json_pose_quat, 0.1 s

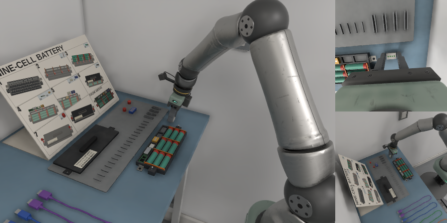R 480 -341 819, 20 0 -98, 0 -100 0, 33. Camera 229 459 1379, 27 -80 -54, -93 -37 8
{"arm": {"position": [0.480, -0.341, 0.819], "rotation": [0.000, -0.995, -0.002, -0.101], "gripper": 0.033}}

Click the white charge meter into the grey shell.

{"arm": {"position": [0.479, -0.341, 0.828], "rotation": [-0.001, -0.995, -0.003, -0.096]}}
